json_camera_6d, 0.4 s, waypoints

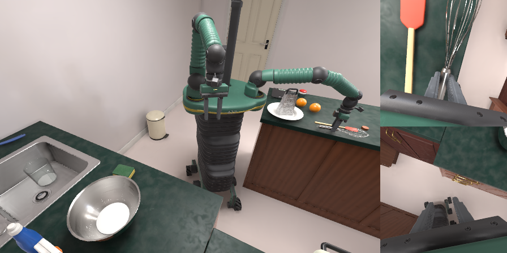R 100 -45 788, 1 89 45, -99 7 -12, 45. L 998 18 1216, -1 80 60, -45 53 -72, 19. Base. Camera 1672, 1 -80 -60
{"right": {"position": [0.100, -0.045, 0.788], "rotation": [0.133, 0.442, -0.887, -0.991, 0.068, -0.115], "gripper": 0.045}, "left": {"position": [0.998, 0.018, 1.216], "rotation": [0.893, 0.273, -0.356, -0.449, 0.534, -0.716], "gripper": 0.019}, "base": [0.000, 0.000, 0.000]}

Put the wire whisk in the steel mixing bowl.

{"right": {"position": [0.100, -0.044, 0.788], "rotation": [0.133, 0.434, -0.891, -0.991, 0.072, -0.113], "gripper": 0.045}, "left": {"position": [0.998, -0.022, 1.186], "rotation": [0.842, 0.357, -0.405, -0.539, 0.526, -0.658], "gripper": 0.000}, "base": [0.000, 0.000, 0.000]}
